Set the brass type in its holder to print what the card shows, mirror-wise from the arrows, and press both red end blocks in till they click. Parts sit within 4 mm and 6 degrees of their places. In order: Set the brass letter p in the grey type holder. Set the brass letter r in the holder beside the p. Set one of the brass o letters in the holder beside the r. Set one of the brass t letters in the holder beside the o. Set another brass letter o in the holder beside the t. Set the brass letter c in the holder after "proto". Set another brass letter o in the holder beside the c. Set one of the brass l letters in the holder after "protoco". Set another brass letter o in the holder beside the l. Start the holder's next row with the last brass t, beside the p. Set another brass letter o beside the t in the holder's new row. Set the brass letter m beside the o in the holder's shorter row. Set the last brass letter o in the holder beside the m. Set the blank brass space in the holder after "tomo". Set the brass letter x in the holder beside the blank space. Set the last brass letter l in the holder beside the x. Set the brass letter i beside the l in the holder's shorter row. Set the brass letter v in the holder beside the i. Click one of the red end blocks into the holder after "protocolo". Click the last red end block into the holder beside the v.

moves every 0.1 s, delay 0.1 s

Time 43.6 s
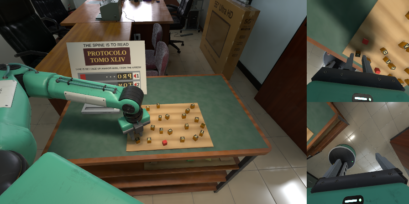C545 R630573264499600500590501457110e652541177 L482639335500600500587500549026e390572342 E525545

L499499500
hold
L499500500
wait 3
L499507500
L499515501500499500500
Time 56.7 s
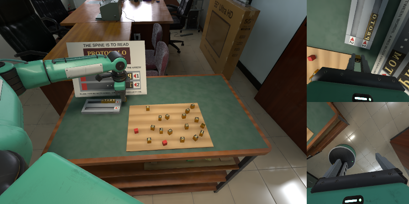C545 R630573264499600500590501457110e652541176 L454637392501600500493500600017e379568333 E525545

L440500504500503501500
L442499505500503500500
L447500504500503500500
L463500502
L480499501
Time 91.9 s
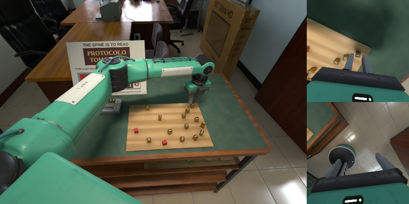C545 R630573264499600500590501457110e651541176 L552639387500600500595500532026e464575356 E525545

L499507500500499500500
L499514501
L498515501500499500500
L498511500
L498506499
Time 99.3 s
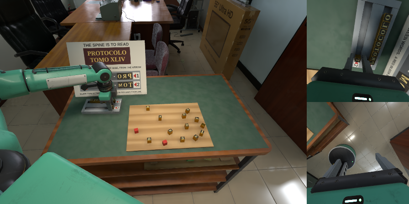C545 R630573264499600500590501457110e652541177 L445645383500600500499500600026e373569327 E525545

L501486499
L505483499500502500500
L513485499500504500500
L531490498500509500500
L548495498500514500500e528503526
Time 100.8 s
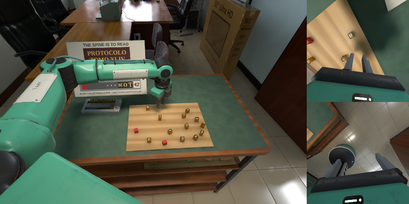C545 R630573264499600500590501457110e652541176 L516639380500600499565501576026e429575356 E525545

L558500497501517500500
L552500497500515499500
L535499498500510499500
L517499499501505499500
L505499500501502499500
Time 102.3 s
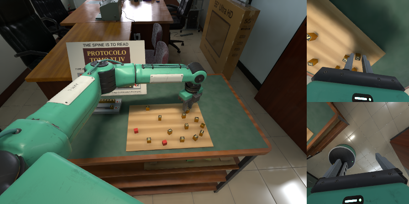C545 R630573264499600500590501457110e651541176 L543645379500600500584500555026e453579357 E525545

hold
L499499500
L499499500500500500486
hold
hold
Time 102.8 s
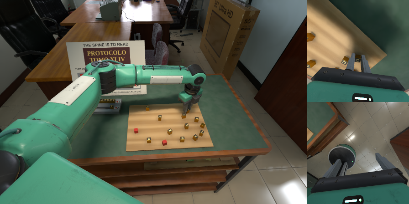C545 R630573264499600500590501457110e651541176 L543646379500600500584500555017e453579357 E525545

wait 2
L499499499500500500493
hold
L499499500500500499504
hold
L499499499500500500500
L499499499
hold
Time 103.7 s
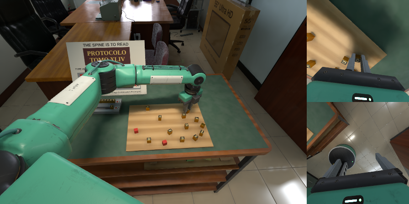C545 R630573264499600500590501457110e651541176 L543646379500600500584500555017e453579357 E525545

hold
hold
hold
L498499500
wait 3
L498490499
L497481500
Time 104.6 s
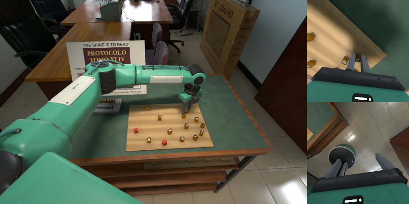C545 R630573264499600500590501457110e651541176 L543646379500600500584500555017e453578357 E525545

L493478500500498500500
L484481500500495500500
L465487501500491500500
L446494502500487500500
L436498502499484500500e441496496
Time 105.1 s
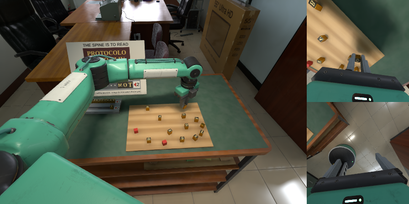C545 R630573264499600500590501457110e651541176 L532636380500600501577500563017e437575357 E525545

L432499502499482500500
L432500501500482500500
L432500501500482500500
L432500502499482501500
L431500503499483501500e446494476
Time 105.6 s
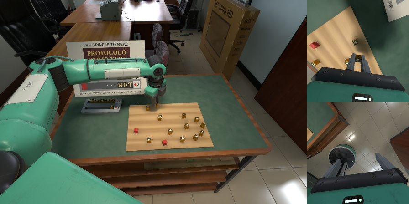C545 R630572264499600500590501457110e652541176 L495636381500600501551499586017e404573349 E525545

L432501502500483500500e448491473
L431500502500482500500e451492470
L432499502500482500500e455492468
L433500502500482500500
L436500501500483501500
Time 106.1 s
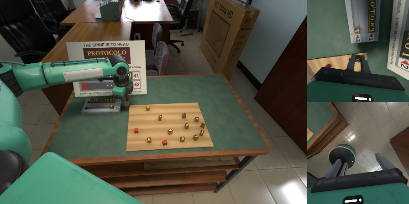C545 R630573264499600500590501457110e652541177 L457637383501600500520500598017e376568331 E525545

L442500501500485501500
L459500501500490500500
L478499500500494500500
L491499500
L498499500
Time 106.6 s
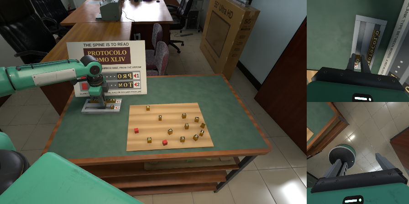C545 R631572264499600500590501457110e652541177 L435637383500600500499500600017e367566321 E525545

hold
hold
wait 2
L501499499
hold
hold
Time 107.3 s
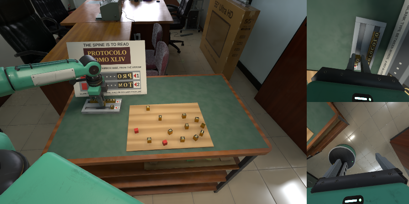C545 R630573264499600500590501457110e652541177 L435637384500600500499500600017e367566321 E525545

hold
L509506499
L517513499
L513514499
L505510499
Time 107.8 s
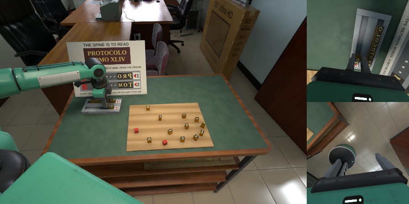C545 R630573264499600500590501457110e652541177 L440641383500600500499500600017e369567324 E525545

L502508499
L502506499
L501504499
hold
hold
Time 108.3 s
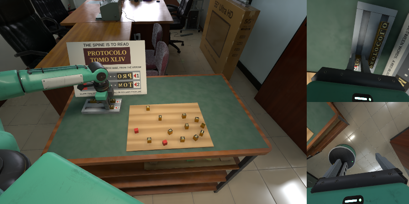C545 R630573264499600500590501457110e652541177 L441645383500600500499500600017e371569325 E525545

L500500499500500500510
L500500499500500500509
hold
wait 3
L500492500
L500485499
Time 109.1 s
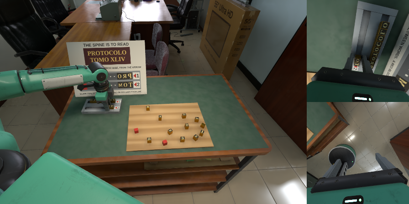C545 R630573264499600500590501457110e652541177 L441645383500600500499500600026e370569325 E525545

L505484497500499500500
L513485493500497500500
L529490487500495500500e511499512
L544495480500493500500e520502520
L554498476500491500500e525505524
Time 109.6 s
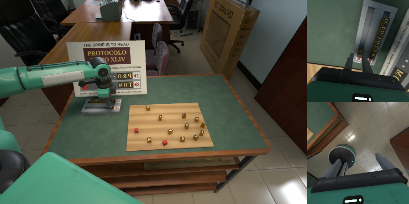C545 R630573264499600500590501457110e652541177 L448638380500600500494500600026e372568327 E525545

L557499475500490500500
L558500474500490500500
L557500474500490500500
L557500474500491499500
L557500474500491499500e546509525
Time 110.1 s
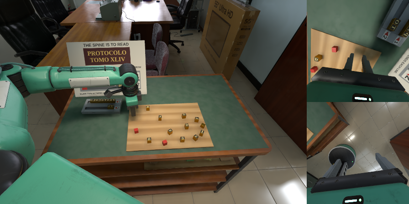C545 R630573264499600500590501457110e652541177 L482638365499600500474500597026e394574344 E525545

L557500475500490500500e550508524
L557499475500490500500e553509521
L557500474500490499500e555510517
L557500474500490499500e557510514
L557500474500491500500e560511510
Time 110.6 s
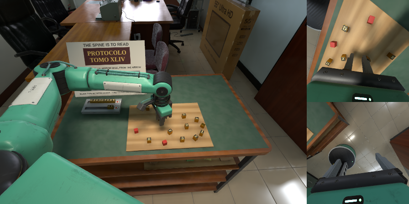C545 R630573264499600500590501457110e652541177 L514639351500600500457500590026e424579355 E525545

L556500475500491500500e560509506
L553500476500491499500e557507502
L547500478500492499500e550506499
L533499485500494499500
L517499492
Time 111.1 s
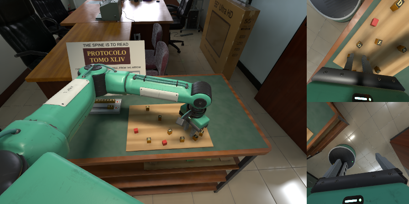C545 R630573264499600500590501457110e651541177 L541639339499600500443500582026e449582356 E525545

L506499497500499499500
hold
L499499499
hold
hold
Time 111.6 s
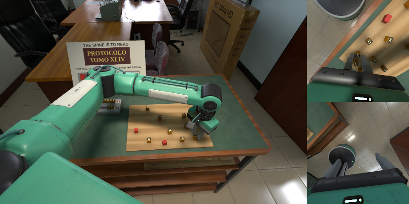C545 R630573264499600500590501457110e651541177 L546639337500600500441500581026e454583356 E525545

hold
L498499500
L497499500
hold
hold
hold
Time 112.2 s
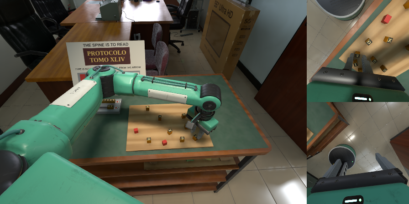C545 R630573264499600500590501457110e651541177 L545639337500600500441500581026e454583356 E525545

L499508499
L499515499500499500500
L498516499
L498512499
L499507499
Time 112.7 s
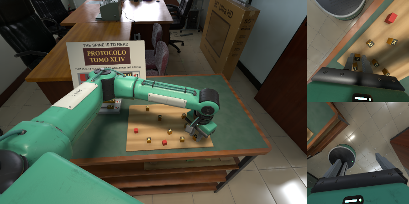C545 R630573264499600500590501457110e651541177 L545645337500600499440500580026e454586355 E525545

hold
hold
L499499500501500500486
hold
hold
